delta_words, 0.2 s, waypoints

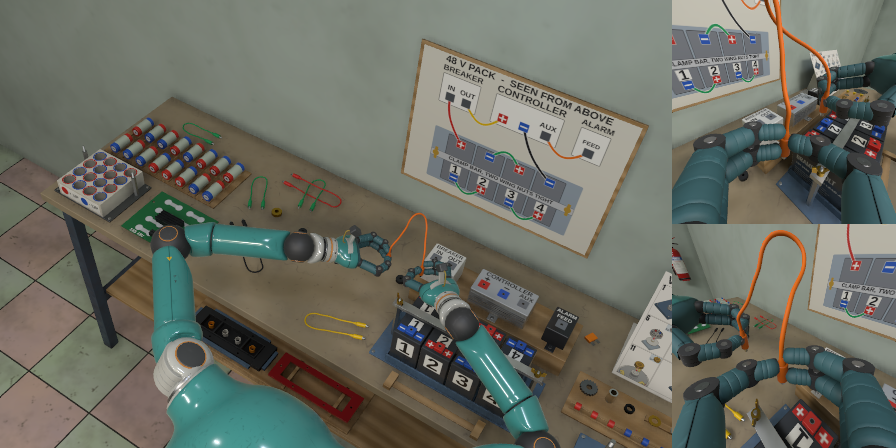R 277 1348 1132, -25 30 92, 96 -5 28, 3, tips 0 -13 129, 12 7 131, -12 9 131. L 203 1361 1175, 95 27 16, 16 2 -99, 3, tips 0 12 131, 12 -7 131, -12 -10 132. Base. Camera 1603, 4 73 68, 100 -5 0

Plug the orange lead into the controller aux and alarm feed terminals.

R right 0 close 3t500523482i500481486m500479485 L right 0 close 3t500481486i500515491m500517490 B502499499
